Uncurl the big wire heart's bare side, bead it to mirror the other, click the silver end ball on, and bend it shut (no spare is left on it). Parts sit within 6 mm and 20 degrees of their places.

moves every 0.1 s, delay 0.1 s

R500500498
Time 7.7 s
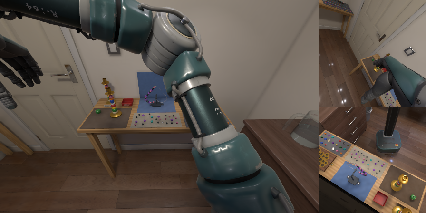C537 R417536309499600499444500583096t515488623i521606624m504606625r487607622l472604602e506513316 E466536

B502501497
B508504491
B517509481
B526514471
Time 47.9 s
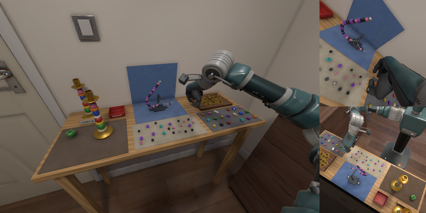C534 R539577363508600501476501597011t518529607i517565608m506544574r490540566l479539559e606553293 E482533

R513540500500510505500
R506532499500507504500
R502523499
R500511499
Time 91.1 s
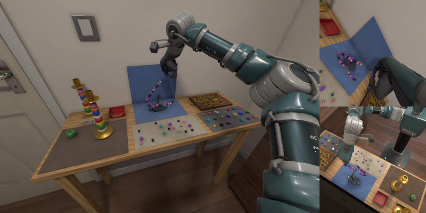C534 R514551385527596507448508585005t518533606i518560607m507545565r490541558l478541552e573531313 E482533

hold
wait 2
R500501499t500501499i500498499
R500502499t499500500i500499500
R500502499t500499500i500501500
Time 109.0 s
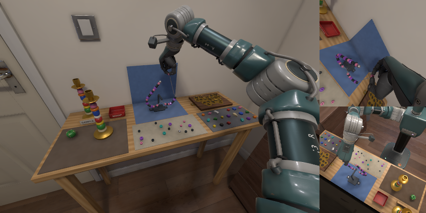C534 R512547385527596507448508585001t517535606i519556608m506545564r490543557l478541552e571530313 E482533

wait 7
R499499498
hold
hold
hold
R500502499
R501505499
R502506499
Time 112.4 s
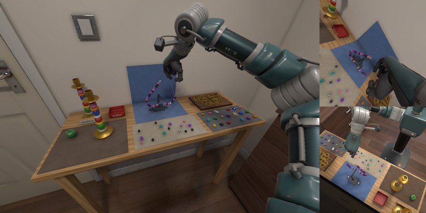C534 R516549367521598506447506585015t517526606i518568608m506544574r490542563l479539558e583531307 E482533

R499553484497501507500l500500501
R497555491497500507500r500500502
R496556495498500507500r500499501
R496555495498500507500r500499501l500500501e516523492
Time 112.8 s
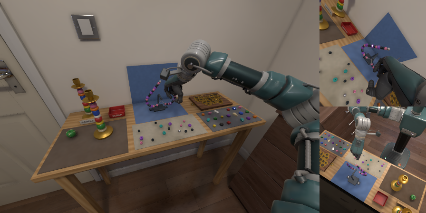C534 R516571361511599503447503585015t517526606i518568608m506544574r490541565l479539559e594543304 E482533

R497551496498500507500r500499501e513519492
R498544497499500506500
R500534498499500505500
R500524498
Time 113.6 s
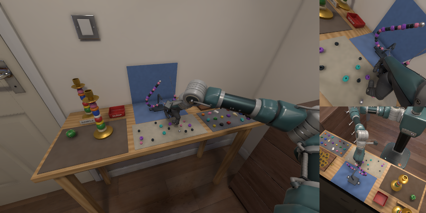C534 R515596360500600500447500585015t517526606i518568608m506544574r490540566l478539560e600554300 E482533

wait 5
R498506497500501501500
R496513496
R497515496500500500500
R498512498
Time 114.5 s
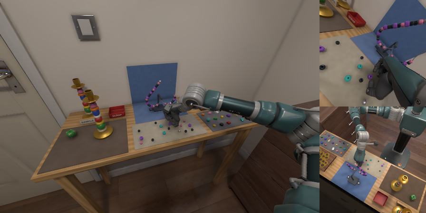C534 R514600360500600500448500585015t517526606i518568608m506544574r490540566l478539560e601555300 E482533

R499507499
R500504499
R500502499
hold
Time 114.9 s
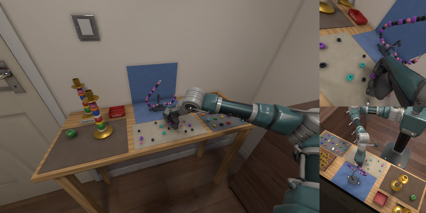C534 R514603360500600500447500585015t517526606i518568608m506544574r490540566l478539560e601556300 E482533

Ri499500500
hold
Rt500503500i500497500
Rt500505500i500495500
hold
Ri500496501
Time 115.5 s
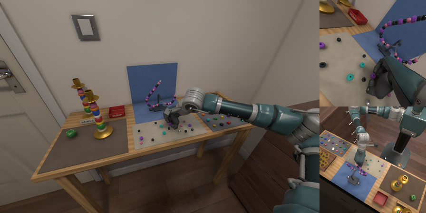C534 R514603360500600500447500585010t517530606i518564607m506544574r490540566l478539560e601556300 E482533

Rt500502500i500496501
Ri500496501
R499500499t500502500i500495500
Rt500500499i500499499l501500499
Rt501502498i501497498m500500497r500500497l501500497
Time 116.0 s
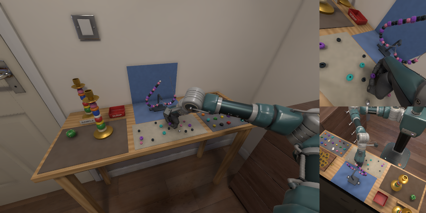C534 R514603360500600500448500585006t517532607i518560608m506544574r490540566l478539560e601556300 E482533

hold
R499499498t501504499i501496499m500500497r500500497l501500497
R499493498m500500497r500500497l501500497
R499485499m500500497r500500497
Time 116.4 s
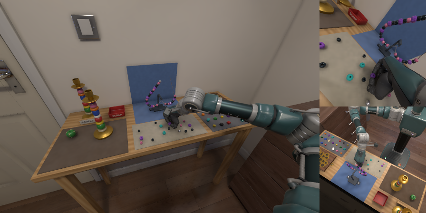C534 R514603360500600500447500585005t518532606i519560607m506544571r490540563l479539557e600556300 E482533

R500473500501500498500m500500497r500500497l500501498
R500464500501500496500m500500497r500501497l500501498
R500453501501500495500e491479505
R500447502501500494500t499503498m500500497l500501499
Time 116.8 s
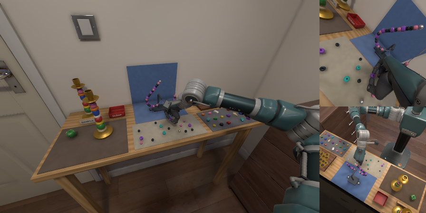C534 R514593360502600501448500585005t518532606i519560608m506544567r490540560l479540554e599553301 E482533

R501444503502500494500
R502444504502500494500r499501499l500501499
R502443504501500494500
R502443505501500494500
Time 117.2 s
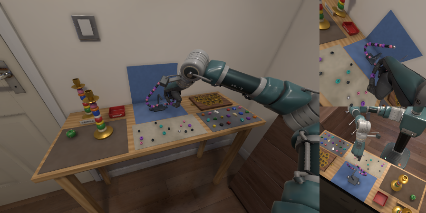C534 R515571361510599503448503585004t517533606i519560608m506544564r490541558l479541553e595544303 E482533

R500445509502499494500e480474506
R498450516502499495500e476473507
R494464531502500494500
R490481542501500494500
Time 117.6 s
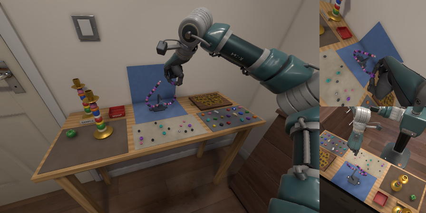C534 R516548366518598505447505585004t517533606i519560608m506544564r490542558l479541552e586533306 E482533

R489496543501500494500
R491503535502500495500
R496507520
R499508509
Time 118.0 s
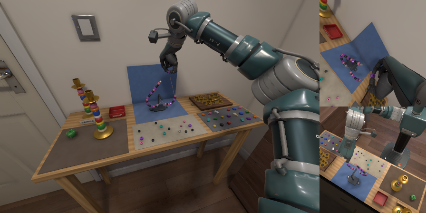C534 R512544382526596506448509585004t517533606i519560608m506544564r490542558l479541552e572528312 E482533

R501506502
R500503500501500500500t501502499m500501500r500501499
R499500499
hold
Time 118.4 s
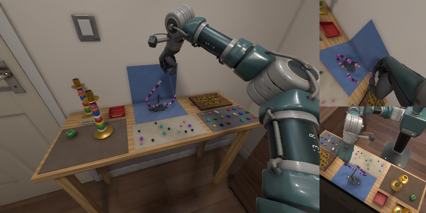C534 R512547385526596507448508585004t517533606i519560608m506544564r490542558l479541552e571529313 E482533

hold
hold
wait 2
R501503498
R503507498
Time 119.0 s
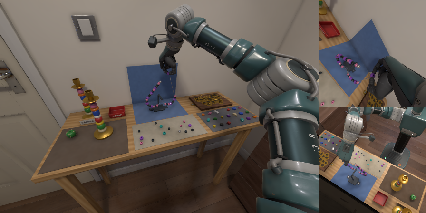C534 R512547385526596507448508585005t518533606i519560608m506545564r490542557l479541552e571529313 E482533

R503508499
R502506499
R501505499
R501505499
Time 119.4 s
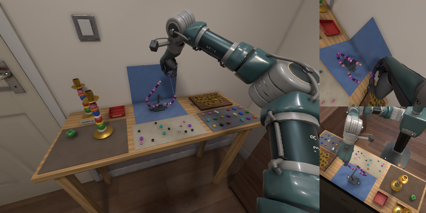C534 R513550385526596507448508585005t518533606i519560608m506545564r490542557l479541552e573531313 E482533

R500504499
hold
hold
hold
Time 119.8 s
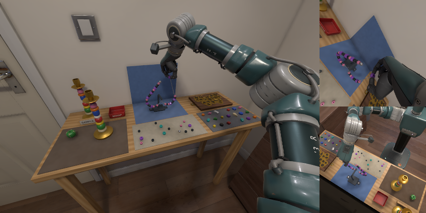C534 R514551385526596507448508585005t518533606i519560608m506545564r490542557l479541552e574532313 E482533

R500500499t500501500i500498499
R500502499t500501500i500499500
R500502499t500499500i500501500
Rt500498500i500502500
R499497498t500497501i500502500
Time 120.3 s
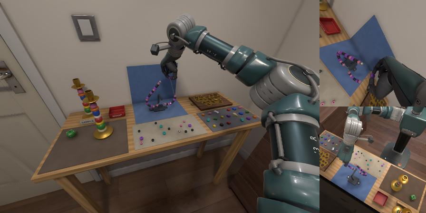C534 R514552385526596507448508585006t518532607i518561609m506545564r490542557l479541552e574532313 E482533

R498493498t500496501i500503500
R495485498t499496499i499505499m500499504r500500502l500499502
R494480495t499497499m500499507r500500504l500499504
R498485484m500499507r500499504l500499503
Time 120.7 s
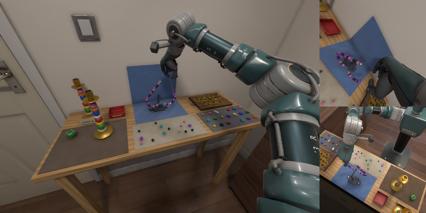C534 R513549385526596507448508585012t518528607i518565608m506545565r490542557l478541552e573531313 E482533

R505494472500500501500m500500505l501498503
R510500460499500503500m500500503r500500502l501499503
R511504453498500505500m500500502r500500502e534506482
R508514454498500506500r500500502
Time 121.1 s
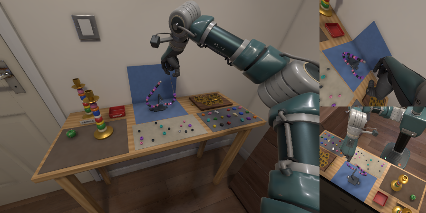C534 R515546375525597507448507585014t517526606i517567607m506544573r490541562l479538557e579531310 E482533

R504526459498500506500m500500501r500500502l500500502
R500538471498500506500
R496545481498501506500r500499501
R494549487498501505500r500499501
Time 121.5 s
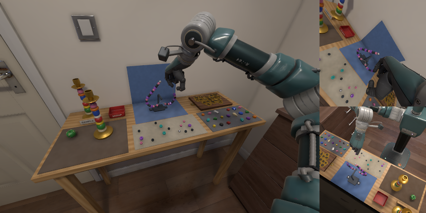C534 R517556359516599505447504585014t517526606i517567607m506543574r490542564l479539559e592537304 E482533

R493549489498500506500
R494550490498500506500r500499501
R495549491498500506500e513518492
R496545492498500506500
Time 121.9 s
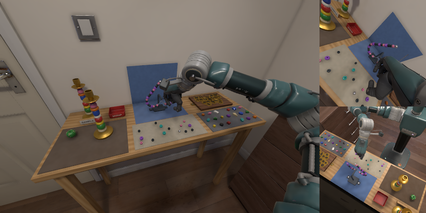C534 R514577355508600502448502585014t517526606i517567607m506544574r490541565l479539560e598547301 E482533

R497539494499500506500
R498532497499500504500
R499522499
R499511499
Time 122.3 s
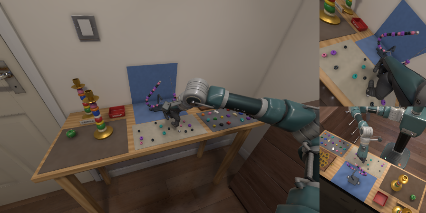C534 R513594353501600500448500585014t517526606i517567607m506544574r490540566l479539560e601553299 E482533

hold
hold
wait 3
R500499500
hold
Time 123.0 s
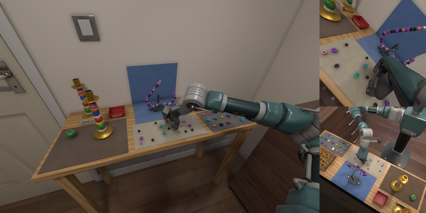C534 R513597353500600500447500585014t517526606i517567607m506544574r490540566l479539560e602554299 E482533

hold
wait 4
R497506497
R496513495
R497515495
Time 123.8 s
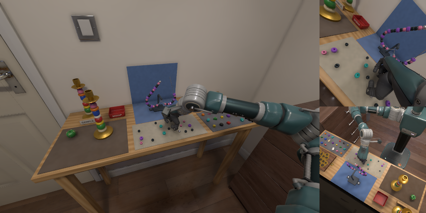C534 R512598353500600500448500585014t517526606i517567607m506544574r490540566l479539560e602554299 E482533

R499512497
R499508499
R499504499
hold
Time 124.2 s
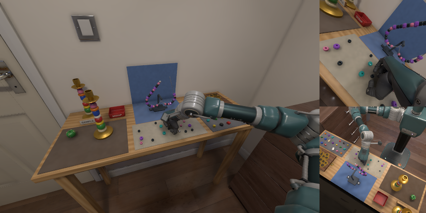C534 R512603352500600500447500585014t517526606i517567607m506544574r490540566l479539560e602556299 E482533

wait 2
Rt500505500i500496500
hold
Ri500496500
Rt500502500i500495500
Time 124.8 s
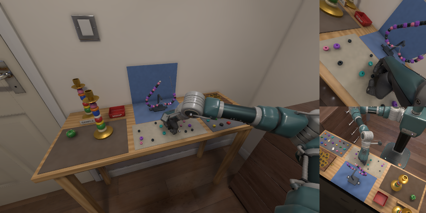C534 R512603352500600500447500585010t517530606i518565607m506544574r490540566l479539560e602556299 E482533

hold
Rt500502500i500495500
Rt500502500i500495500
Rt500503500
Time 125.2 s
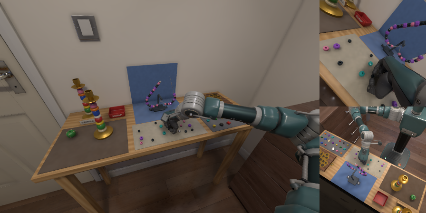C534 R512603352500600500448500585005t517532606i518560608m506544574r490540566l479539560e602556299 E482533

Rt500503500i500495500
Rt500500499i500499499
Rt501502498i501497498m500500497r500500497l501501498
hold
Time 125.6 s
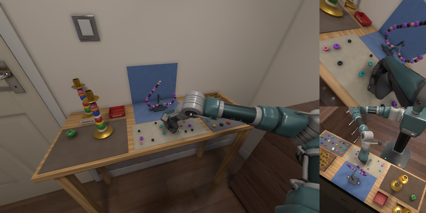C534 R512603352500600500448500585002t517533607i518557608m506544574r490540566l479539560e602556299 E482533

R499497499t501504499i501496499m500500497r500500497l501500497
R499491499m500500497r500500497l500500497
R500481500m500500497
R500471500501500498500t500504498i500496498m500500497r500500497l500500498
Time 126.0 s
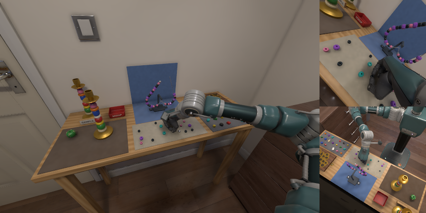C534 R512601352500600500448500585001t518534606i519556608m506544570r490540562l479539556e602555299 E482533

R500462501502500496500m500500497r500501497l500501498
R501454504502500495500e493481504
R503450506501500495500m500500497l500501498e492479504
R504449507501499495500e491480504
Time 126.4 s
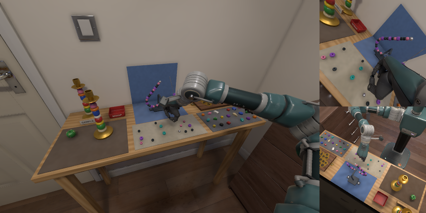C534 R513585353505600502448501585001t518534606i519556608m507544566r490541559l478540553e600550300 E482533

R505450507501500495500m500501498r500501499l500501499e489481505
R505449508501500495500e488480505
R504449508501500495500e486478505
R503450510502500495500
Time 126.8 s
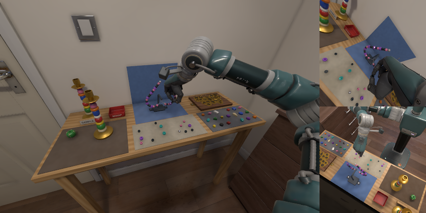C534 R515563357512599503447504585001t518534606i519556608m507545564r490542558l478541552e595542302 E482533

R501454517502500495500
R498461527501500495500
R494474537501500495500
R491487544502500494500
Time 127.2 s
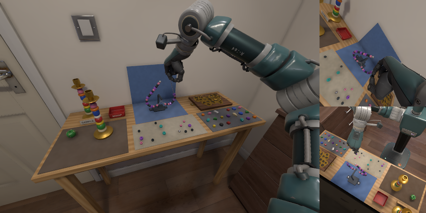C534 R516546366519598504448506585001t518534606i519556608m507545564r490542558l478541552e586532306 E482533

R490498543502500495500
R491504536502500495500
R495506525
R499507513
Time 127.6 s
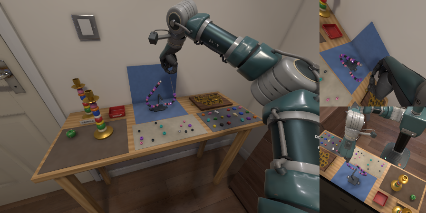C534 R512545383526596506448509585001t518534606i519556608m507545564r490542558l478541552e573529312 E482533

R501507504
hold
hold
R499499499501500499500
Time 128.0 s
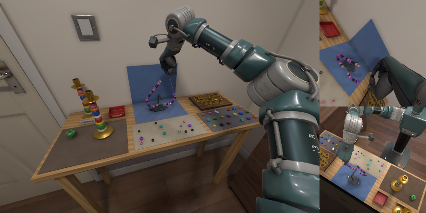C534 R513547385526596507448508585001t518534606i519556608m507545564r490542558l478541552e571530313 E482533

R499499499
hold
hold
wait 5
R499500498t500504499i501495497r499501499
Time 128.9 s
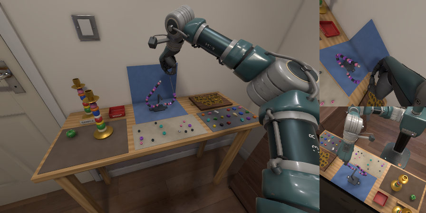C534 R512547385527596507448508585001t518534606i519556608m507545564r490542558l478541552e571530313 E482533

hold
hold
hold
R500502498
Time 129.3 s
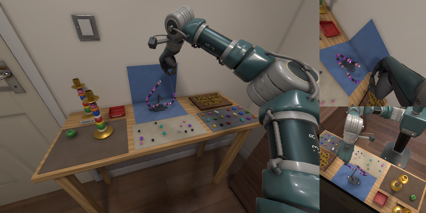C534 R512547385527596507448508585001t517534606i519556608m507545564r489542557l478541552e571530313 E482533

R500505499
R501506499
R501505499
R501504499
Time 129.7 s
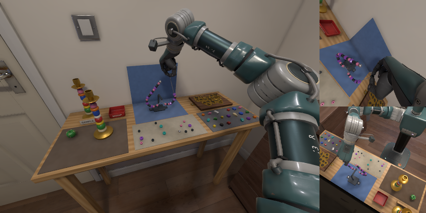C534 R513549385527596507448508585001t517534607i519556608m507545564r489542557l478541552e572531313 E482533

R500504499
R500503499
hold
hold
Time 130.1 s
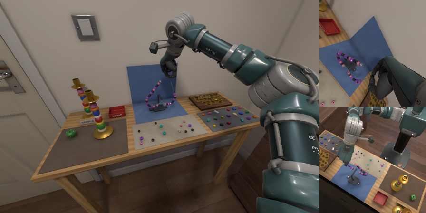C534 R513551385527596507448508585001t517534607i519556608m507545564r489542557l478541552e573532313 E482533

hold
R499500498t500502500i500498499
R500502499t499500500i500499500
Rt500499500i500501500
R500501499t500498500i500502500
